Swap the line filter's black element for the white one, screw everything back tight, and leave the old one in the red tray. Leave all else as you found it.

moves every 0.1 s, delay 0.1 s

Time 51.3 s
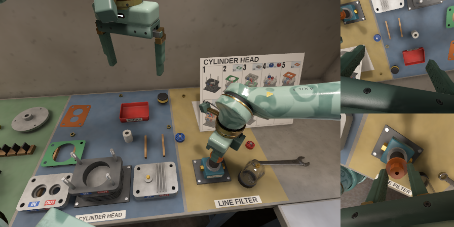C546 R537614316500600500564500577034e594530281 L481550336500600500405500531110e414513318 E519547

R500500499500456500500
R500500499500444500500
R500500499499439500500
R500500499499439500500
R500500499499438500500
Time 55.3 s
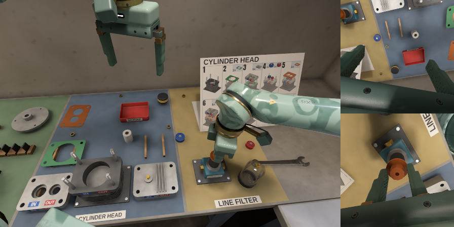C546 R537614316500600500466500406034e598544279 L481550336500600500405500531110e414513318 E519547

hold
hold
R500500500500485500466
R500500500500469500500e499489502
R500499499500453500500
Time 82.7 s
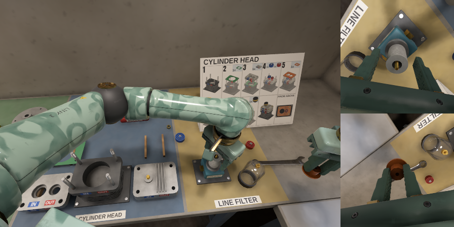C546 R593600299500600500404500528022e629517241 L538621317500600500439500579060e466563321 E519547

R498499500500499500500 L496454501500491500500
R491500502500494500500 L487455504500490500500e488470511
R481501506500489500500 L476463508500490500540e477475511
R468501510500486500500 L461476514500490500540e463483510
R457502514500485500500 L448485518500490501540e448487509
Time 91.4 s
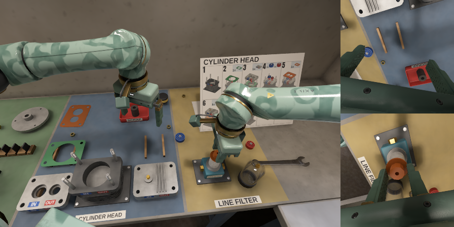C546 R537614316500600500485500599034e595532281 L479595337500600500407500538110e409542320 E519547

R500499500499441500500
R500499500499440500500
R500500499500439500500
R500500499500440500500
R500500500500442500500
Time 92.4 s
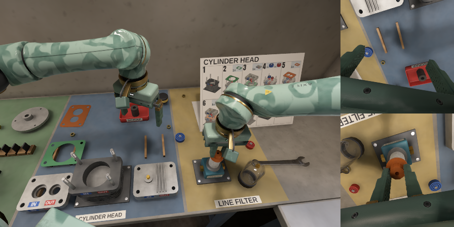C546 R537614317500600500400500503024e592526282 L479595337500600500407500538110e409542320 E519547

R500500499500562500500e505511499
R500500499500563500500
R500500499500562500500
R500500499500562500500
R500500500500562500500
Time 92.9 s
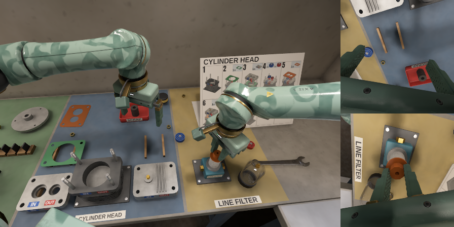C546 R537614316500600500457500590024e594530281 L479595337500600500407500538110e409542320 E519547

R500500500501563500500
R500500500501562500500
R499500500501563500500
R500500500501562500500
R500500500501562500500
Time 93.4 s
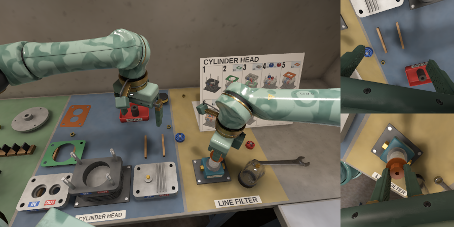C546 R537614316500600499563500577024e596535280 L479595337500600500407500538110e409542320 E519547

R500500500501562500500
R500500500501562500500
R500500500501563500500
R500500501501562499500
R500501501501563499500
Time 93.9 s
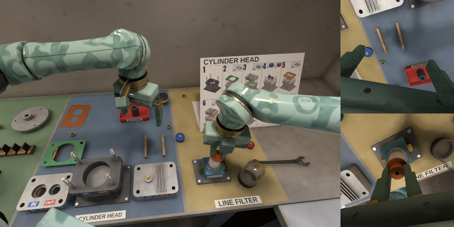C546 R537614316500600500597500477024e598542279 L479595337500600500407500538110e409542320 E519547

R500501500501562500500
R500501500501562500500
R500501500500562500500e500520496
R501501500500561500500
R501501500501562500500
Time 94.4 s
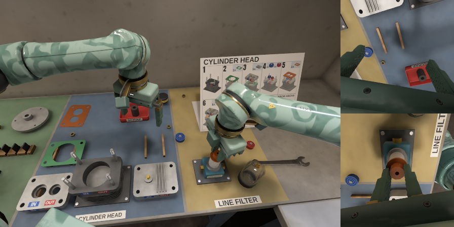C546 R537614316500600500532500405024e598550278 L479595337500600500407500538110e409542320 E519547

R501501500501560500500
R500501500501554500500
R500501500501534500500
hold
R500501499500502500500
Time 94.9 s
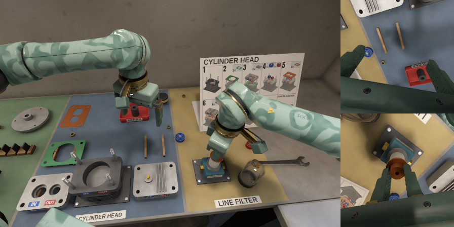C546 R537614317500600500441500419024e598558276 L479595337500600500407500537110e409542320 E519547

hold
R501500499500497500510
R501500499500484500500
R500499500500469500500
R499498500500454500500
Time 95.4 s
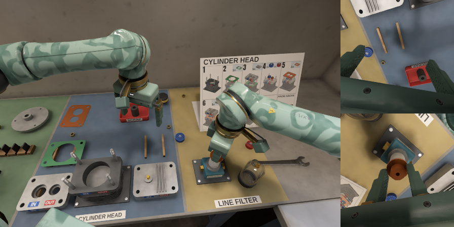C546 R537614316500600500453500412034e598558276 L479595337500600500407500538110e409542320 E519547

R499499499500444500500
R500499499499439500500
R500499500499438500500
R500499500500438500500
R500500499500438500500
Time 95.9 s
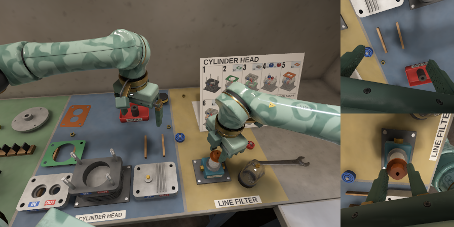C546 R537614317500600500551500414034e598549278 L479595337500600500407500538110e409542320 E519547

R500499499499438500500
R500499500499438500500
R500499500500438500500
R500499499500438501500
R500499499499437500500
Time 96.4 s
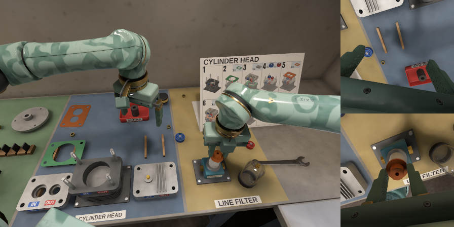C546 R537614316500600500600500508034e598541279 L479595337500600500407500538110e409542320 E519547

R500499500499438500500
R500500500500439500500
R500500499500438500500
R500499499500438500500
R500499500499437500500
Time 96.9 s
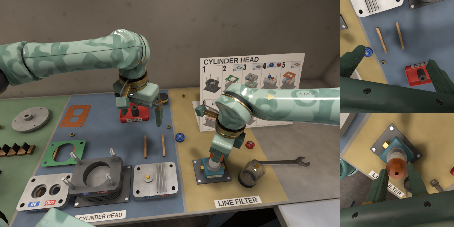C546 R537614316500600500535500593034e596534281 L479595337500600500407500538110e409542320 E519547

R500499500499438500500
R500499500500439500500
R500500499500438500500
R500500499499438500500
R499499500499438500500
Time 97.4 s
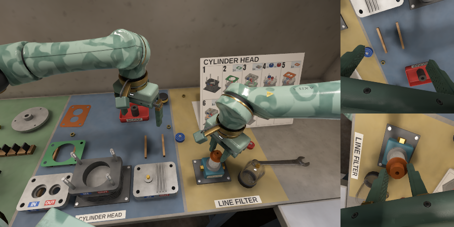C546 R537614316500600500431500572034e594529281 L479595337500600500407500538110e409542320 E519547

R500499500500438500500
R500500500500440500500
R500501499499449500466
R500501499500481500500
R500500499500517500500
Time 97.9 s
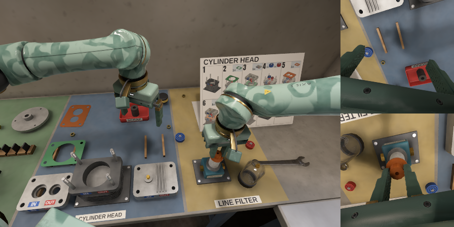C546 R537614317500600500402500482024e592525282 L479595337500600500407500537110e409542320 E519547

R500500499500544500500
R500500499500556500500
R500500499500562500500e505511499
R500500499500562500500
R500500500500561500500
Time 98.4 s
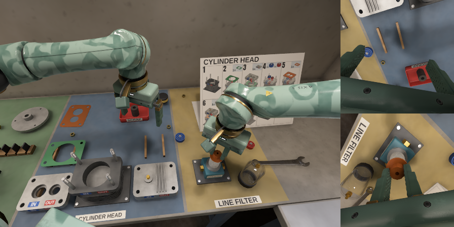C546 R537614316500600500423500564024e593528281 L479595337500600500407500538110e409542320 E519547

R500500500500561500500
R500500500501562500500
R500500500501562500500
R500500500501562500500
R500500500501562500500
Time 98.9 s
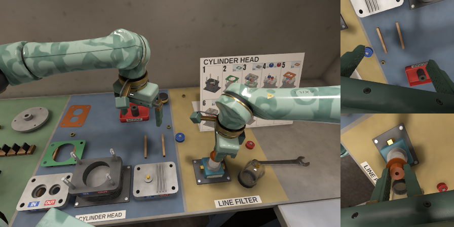C546 R537614316500600500523500597024e595533281 L479595337500600500407500538110e409542320 E519547

R500500500501563500500
R500500500501561500500
R500500500501561500500
R500500500501562500500
R500500500501563500500
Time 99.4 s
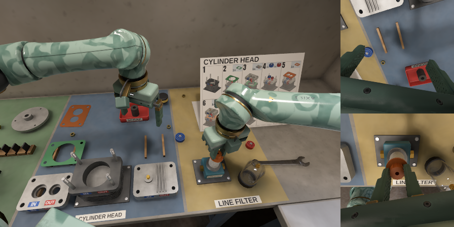C546 R537614316500600500594500533024e597539280 L479595337500600500407500538110e409542320 E519547

R500500500501562500500
R500500500500563500500
R500500500500563500500
R500500500500562500500
R500500500500562500500e500519496
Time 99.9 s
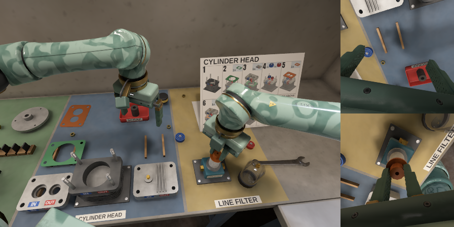C546 R537614316500600500561500421024e598546279 L479595337500600500407500538110e409542320 E519547

R500500500501562500500
R501500500501561500500
R500501500501560500500
R500500500500551500510
R500500500500521500500
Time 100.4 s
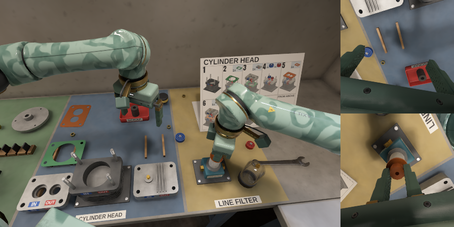C546 R537614317500600500467500405024e598556277 L479595337501600500407500537110e409542320 E519547

R500499499500486500500
R500498499500461500500
R500499499500449500500
R500500499500445500500
R500500499499444500500
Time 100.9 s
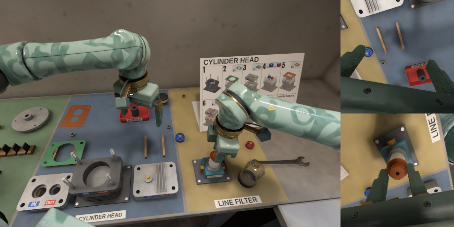C546 R537614317500600500491500400034e598553277 L479595337500600500407500538110e409542320 E519547

R500499500499445500500
R499499500500445501500
R499499500500445501500
R500499499500444500500
R500499500500445500500
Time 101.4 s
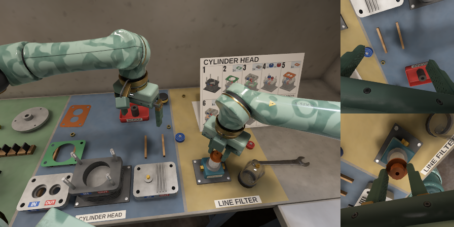C546 R537614317500600500585500447034e598546279 L479595337500600500407500538110e409542320 E519547

R500499500500444500500
R500499500500445500500
R500500499499445500500
R500500499499445500500
R500500500500445500500
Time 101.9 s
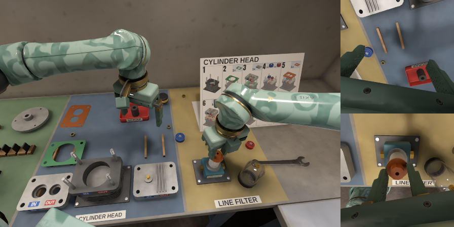C546 R537614316500600500590500543034e597539280 L479595337500600500407500538110e409542320 E519547

R500499500500447500500
R500500499500453500500
R500500499500470500500
R500500499500488500500
R500500500
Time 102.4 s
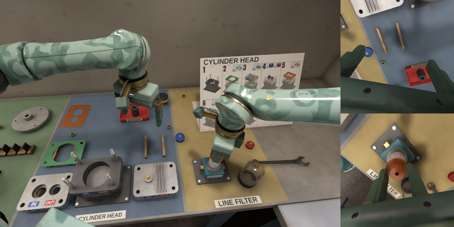C546 R537614316500600500537500593034e596534281 L479595337500600500407500538110e409542320 E519547

hold
R500500500500503500466
R500499499500515500500
R500499500500530500500
R500499500500546500500
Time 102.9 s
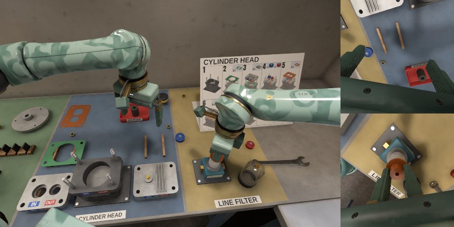C546 R537615316500600500549500587024e596534281 L479595337500600500407500538110e409542320 E519547

R500499500501556500500
R500499500501561500500
R500499500501561500500
R500499500501562500500
R500499500501562500500e503517497
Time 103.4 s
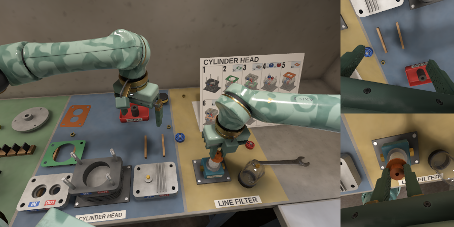C546 R537615316500600500600500503024e597540280 L479595337500600500407500538110e409542320 E519547

R500499500501559500500
R500499500501554500500
R500499500500543500500
R500499500500532500500
R500499500500526500500
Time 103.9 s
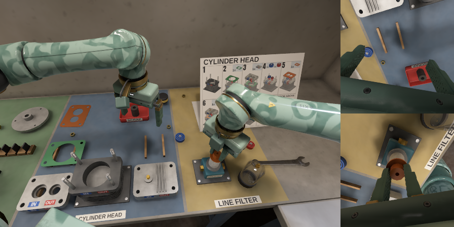C546 R537614317500600500562500421024e598547278 L479595337500600500407500538110e409542320 E519547

R500499500500524500500
R500499500501524500500
R500499500501524500500
R500499500500524500500
R500499500500524500500
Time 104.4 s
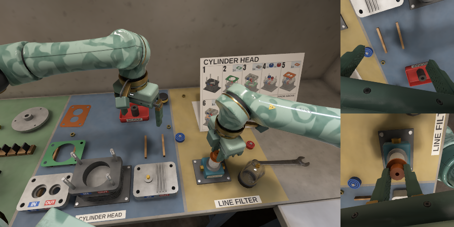C546 R537614317500600500522500403024e598551278 L479595337500600500407500537110e409542320 E519547

R500500500500524500500
R500500500500491500500
hold
hold
hold
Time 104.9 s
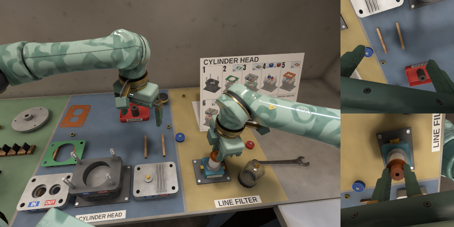C546 R537614317500600500516500401023e599551278 L479595337500600500407500537110e409542320 E519547

hold
R499499500500499500514
R499496500500496500500
R500489499500482500500
R501481498500466500500
R506476498500457500500
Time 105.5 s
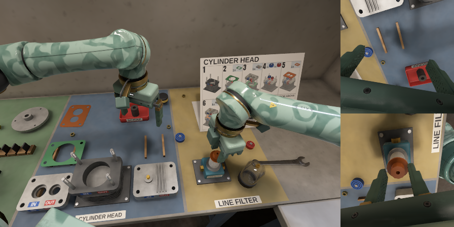C546 R537612317500600500527500404037e599549278 L479595337500600500407500538110e409542320 E519547

R512476497500455500540
R525483493500456500540
R537492490499456500513
R547497487499456500500
R550500487500456500500
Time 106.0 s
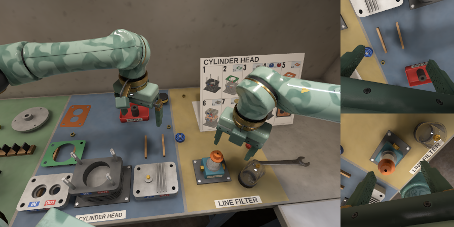C546 R547603314500600500587500451080e607537273 L479595337501600500407500538110e409542320 E519547

R542505489500456500500
R530511492499456500500
R517515495499456500500
R508517498500459500500
R502511499500474500500
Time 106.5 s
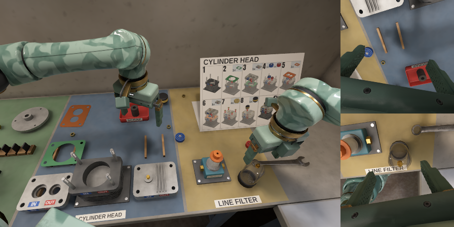C546 R566607310499600500596501529080e619534262 L479595337500600500407500537110e409542320 E519547

R500504499500490499500
hold
hold
R500509498500479500500
R501521497500458501500
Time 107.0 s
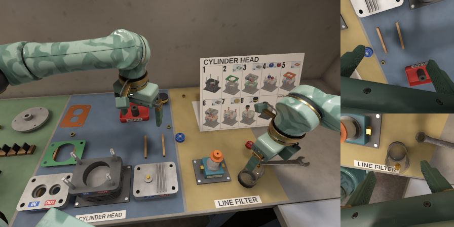C546 R567610310500600500587500550080e618534263 L479595337500600500407500538110e409542320 E519547

R501535497500448500500
R500542499500448500500
R500537499500448500500
R500526499500451500500
R500512499500469500500
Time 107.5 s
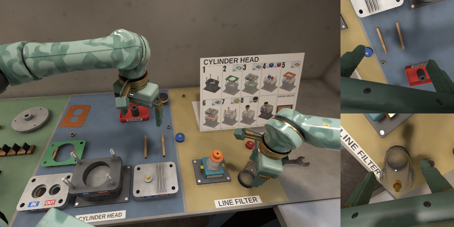C546 R567627309500600500518500598080e616539266 L479595337500600500407500538110e409542320 E519547

R500504500500489500460
R500500500500498500460
R500500500500500500460
R500499499500501500460
R500499500500501500490
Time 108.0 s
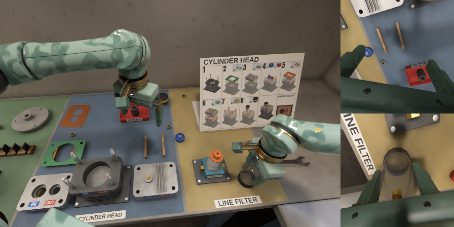C546 R567631309500600500491500600054e615540267 L479595337500600500407500538110e409542320 E519547

R500500500500500500490
R499500500500500500490
hold
hold
hold
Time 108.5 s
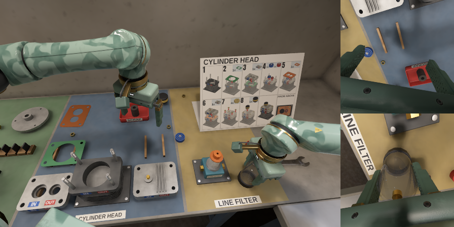C546 R567631309500600500491500600054e614540267 L479595337500600500407500538110e409542320 E519547

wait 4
R500500499
hold
hold
R499491499500490500500
R499480499500479500500
R500465500500474500500
R500454500500475500500
R500446500499475500500
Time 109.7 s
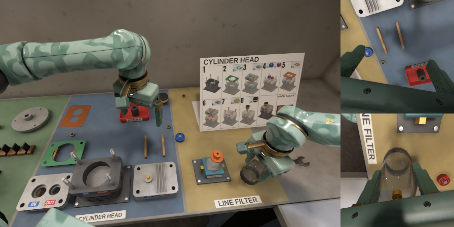C546 R567621309500600500464500593054e615534266 L479595337500600500407500538110e409542320 E519547

R499442500499474500500
R493448502499475500500
R485455504500475500500
R473469507500475500500
R463480510500475500500
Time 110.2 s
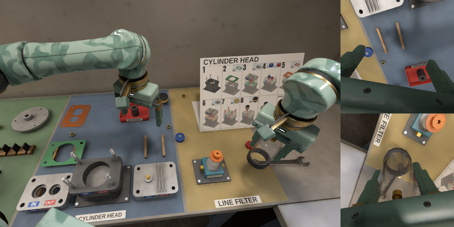C546 R563595310500600500426500567054e615517263 L479595337500600500407500537110e409542320 E519547

R454491513499475500500
R450497514500475500500
R457504511500474500500
R469509508501474501500
R482515504500475501500
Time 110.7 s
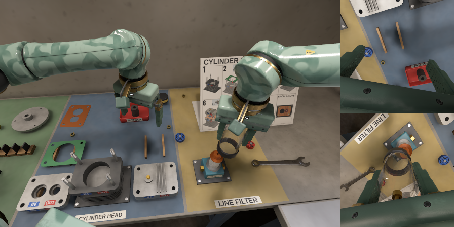C546 R541593315501600499404501527054e598514276 L479595337500600500407500538110e409542320 E519547

R492516502500477501500
R498511500500485500500
hold
hold
hold
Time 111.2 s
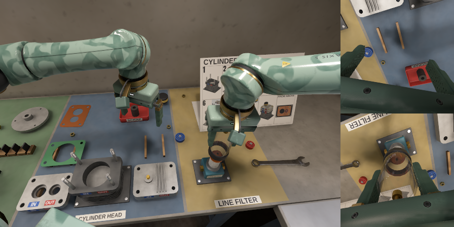C546 R537598316500600499400500500054e594517279 L479595337500600500407500538110e409542320 E519547

R500499500
R500500500500499500500
R500508500500492500500
R500518500500485500500
R500528500500482500500
R501535499500481500500
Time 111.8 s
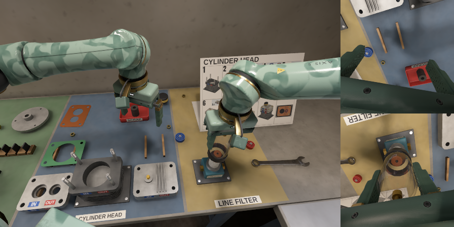C546 R537603317500600499401500486054e593519280 L479595337500600500407500537110e409542320 E519547

R500531499501482500500
R500523499501484500500
R500515499500490500500
R500510499
R500507500
